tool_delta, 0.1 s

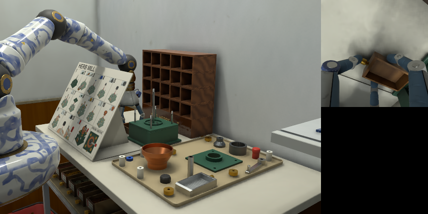R -128 381 1251, 0 100 0, 57 0 -82, 60, tips 0 -37 146, 34 19 146, -34 19 146. Base. Camera 1219, 0 23 97, 100 -1 0

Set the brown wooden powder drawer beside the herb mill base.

R500500496500500500484t500509497i486494495m514492495
